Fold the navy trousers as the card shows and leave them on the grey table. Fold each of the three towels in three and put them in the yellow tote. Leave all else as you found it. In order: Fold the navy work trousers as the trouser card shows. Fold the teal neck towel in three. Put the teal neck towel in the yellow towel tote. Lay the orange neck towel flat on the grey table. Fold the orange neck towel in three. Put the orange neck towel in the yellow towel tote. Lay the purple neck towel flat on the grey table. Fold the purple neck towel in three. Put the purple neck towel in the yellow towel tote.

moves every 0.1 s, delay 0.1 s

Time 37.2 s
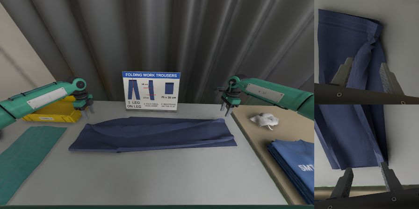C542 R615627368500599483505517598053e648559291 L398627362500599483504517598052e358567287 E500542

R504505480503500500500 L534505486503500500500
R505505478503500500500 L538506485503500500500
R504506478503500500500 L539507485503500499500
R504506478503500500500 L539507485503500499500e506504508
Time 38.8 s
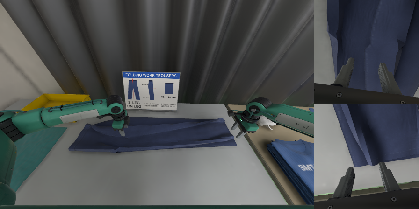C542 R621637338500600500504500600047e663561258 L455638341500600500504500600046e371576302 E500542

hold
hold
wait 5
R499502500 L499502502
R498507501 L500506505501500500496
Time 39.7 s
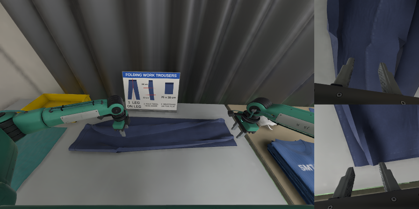C542 R621638338500600500504500600047e663562258 L455639342500600500504500600046e371576302 E500542

R498513503 L501510507
R499517504500499500497 L501513508
R499519503 L501515508
R499519502 L500515507
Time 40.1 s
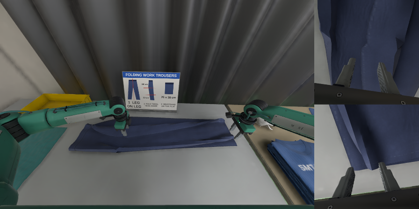C542 R620644339500600500504500600044e662563261 L456643345500600500504500600042e373579303 E500542

R499518501 L500515504
R499518500 L500515502500500501497
R499514500e497501509 L500513501
R500510500 L499509500
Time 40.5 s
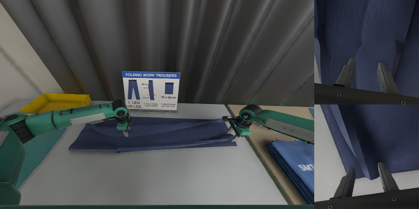C542 R620652340500600500504500600044e661565264 L456650347499600500504500600039e375582304 E500542

L499505500
L499501499
hold
R499499499
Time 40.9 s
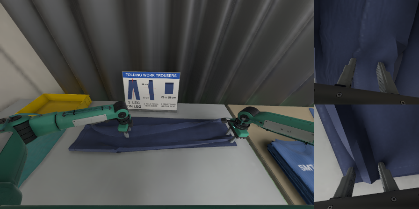C542 R620654340500600500504500600044e661565264 L456652347499600500504500600039e375582304 E500542

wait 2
L499500499
L499501499
L499502499
hold
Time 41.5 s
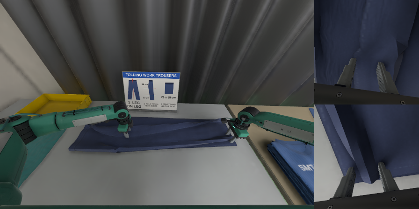C542 R620654340500600500504500600044e661565264 L456653347499600500504500600039e375583304 E500542

L500501499
hold
L499501499
hold
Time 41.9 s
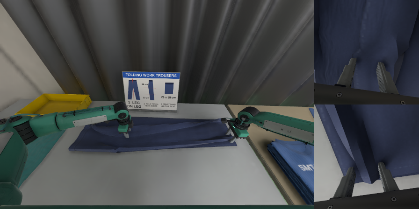C542 R620654340500600500504500600044e661565264 L456653347499600500504500600039e375583304 E500542

L499501499
L500501499
L500501499
L499501500
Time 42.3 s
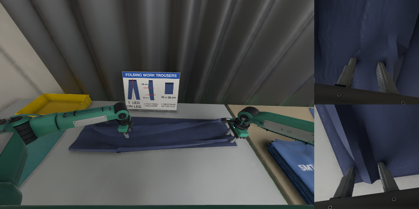C542 R620654340500600500504500600044e661565264 L456654347499600500504500600039e375583304 E500542

L499501499
L500501499
L500501499
hold
